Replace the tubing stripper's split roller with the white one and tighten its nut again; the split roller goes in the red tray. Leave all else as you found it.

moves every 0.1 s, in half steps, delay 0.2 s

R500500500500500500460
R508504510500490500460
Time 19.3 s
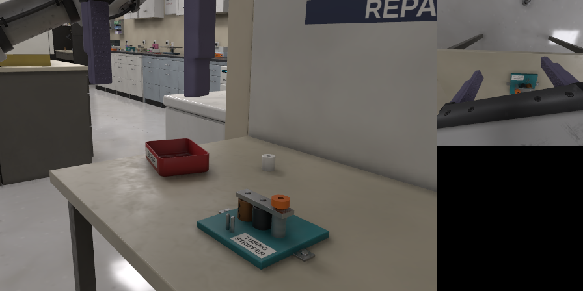C515 R484511334499600500420500560110e459476418

R521512523500476500460
R537520541500458500500
R550528557500442500500
R556532567500432498460
R560534568500428498460
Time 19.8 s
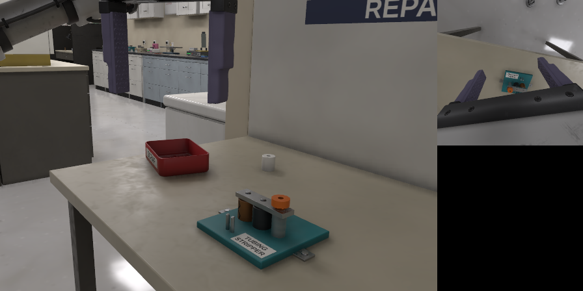C515 R491515342499600500407499536084e455477423

R560536570500426498470
R562540570500426500500
R562546570500428500500
R560550568500428500500
R560556568500428498500
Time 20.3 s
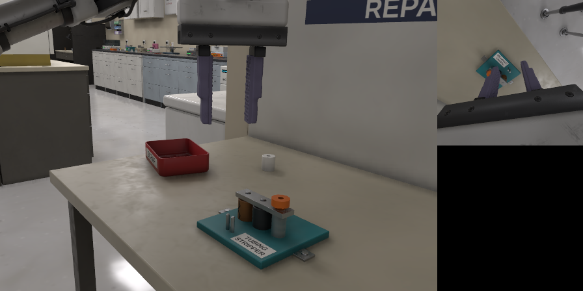C515 R505524358499600500403499477040e451478429

R558558567500428498500
R554562563500434498500
R548566557500444500500
R539560543500458500500
R527546529502470500500
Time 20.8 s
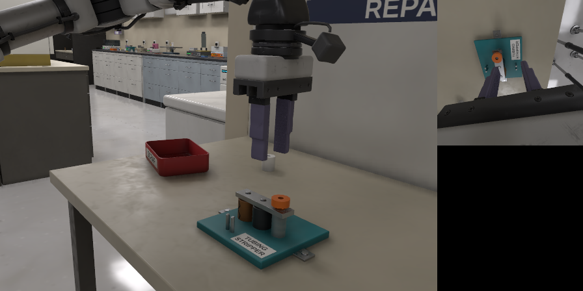C515 R519539375500600499435499424040e449482433

R514526516502484498500
R504510506500494498500
hold
R500500500
hold
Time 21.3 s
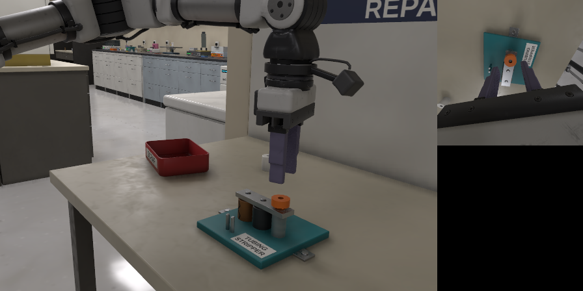C515 R524548381500600500451500413040e451486434

hold
R500502500
R498516500
R498532500
R498540500
R498538500
R498534500
R500526500
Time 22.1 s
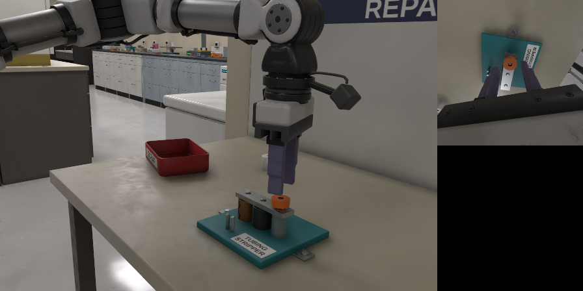C515 R524554381500600500451500413040e451490435

R500514500
R500506500
hold
R500500500500498500460
hold
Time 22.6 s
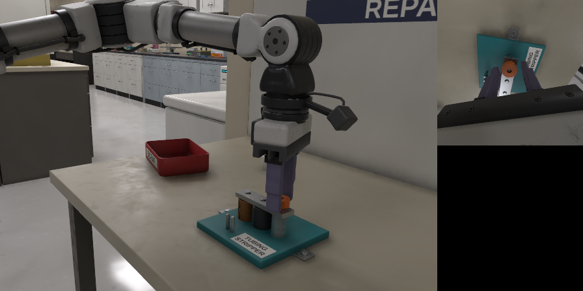C515 R524559381500600500451500413040e451491435

hold
hold
hold
hold
hold
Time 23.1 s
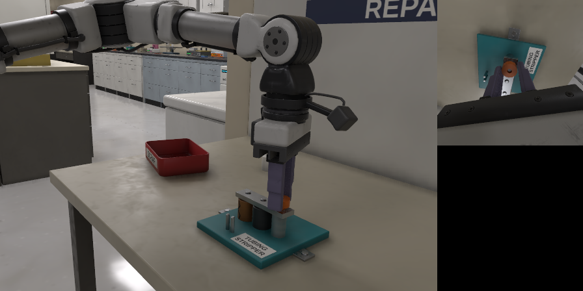C515 R524559381500600500452500413025e451491435

hold
R500500500500458500500
R500500498500414500500
R500500498498394500500
R500500500498394500500
R502500500498392498500
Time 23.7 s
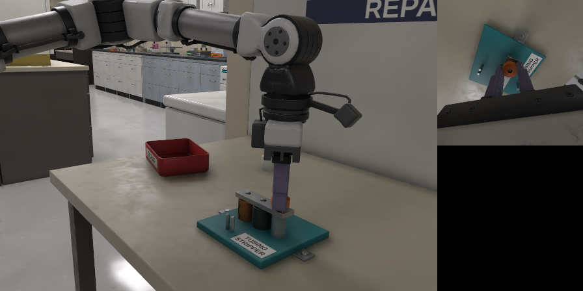C515 R524559381500600500488500401025e451490435

R502500500498392498500
R502500500498392498500
R502500500498392498500e498486496
R502500500498392498500e498504504
R502500500500392498500
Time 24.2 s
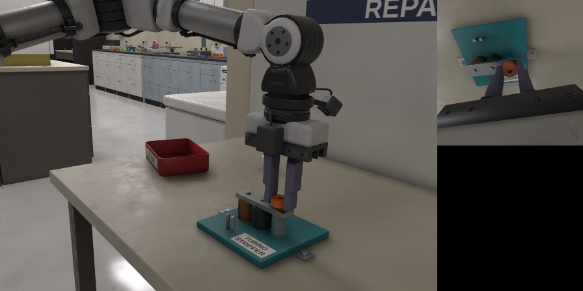C515 R524559381499600500575501434025e451484432

R502500500500392496500e498492498
R502500500500392496500
R500500500500392498500
R500500500500398498511
R500500500500436498500
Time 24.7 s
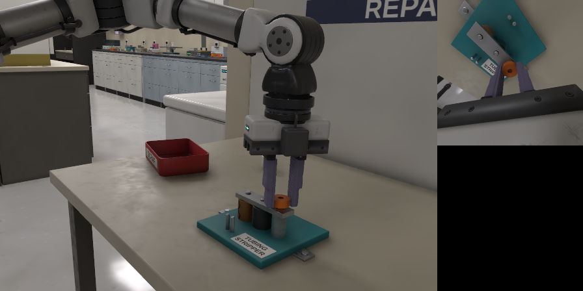C515 R524559381499600500594501535025e451481431

R500500500500476498500
R500500500500496498500
hold
hold
hold
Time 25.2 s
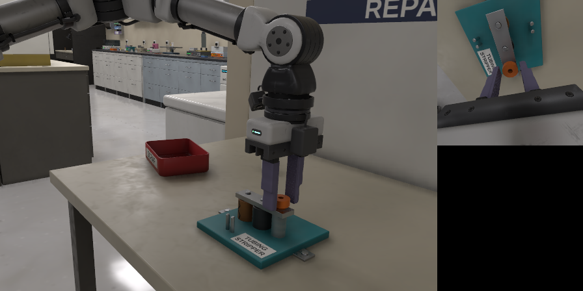C515 R524559381500600500580500560036e451479430

hold
R500500500500546500500
R500500500500592500500
R500500500502614500500
R500500500502616500500
R500500500500616500500
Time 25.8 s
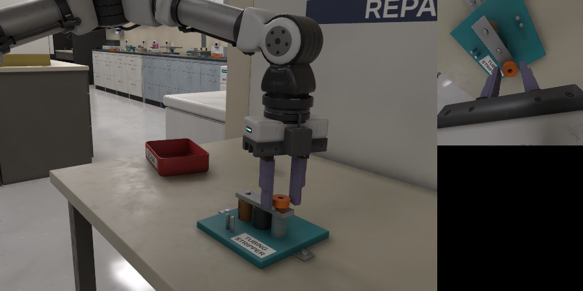C515 R524559381500600500599500512036e451483432

R500500500500616500500
R500500500502616500500
R500500500502616500500
R500500500500616502500
R500500500500616502500
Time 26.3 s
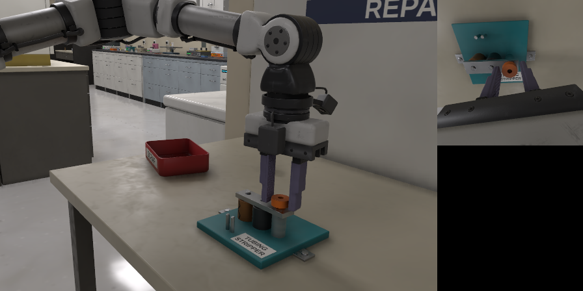C515 R524559381500600500568500427036e451488434

R500502500502616500500
R500500500502616500500
R500500500500616500500
R502500500500616500500
R500500500500616500500
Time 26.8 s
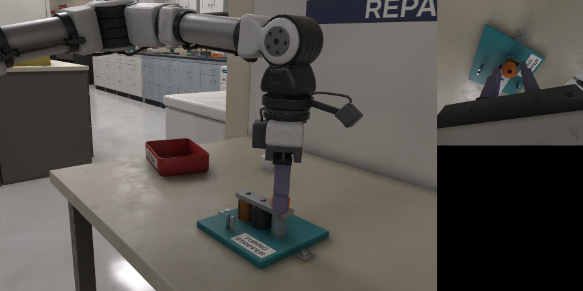C515 R524559381500600500461500408036e452494436

R500500500502616502500
R500500502502616502500
R500502500500616500500
R500500500500616500500
R500500500502616500500
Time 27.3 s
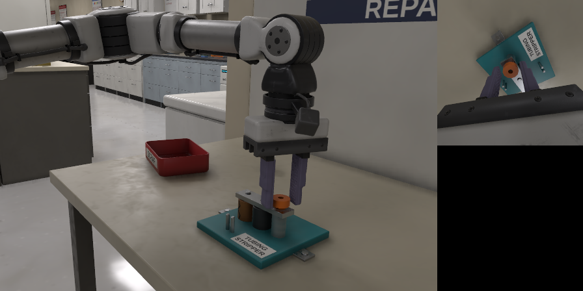C515 R524559381500600500403500478036e452497436

R500500500502616500500
R500500500500616502500
R500500500500616502500
R500500500502616500500
R500500500502616500500
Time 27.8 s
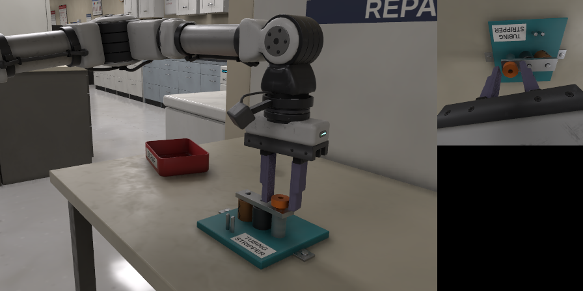C515 R524559381500600500440500580036e453501437

R500500500502616500500
R500500500500616502500
R500500500500610502500
R500500500500570500500
hold
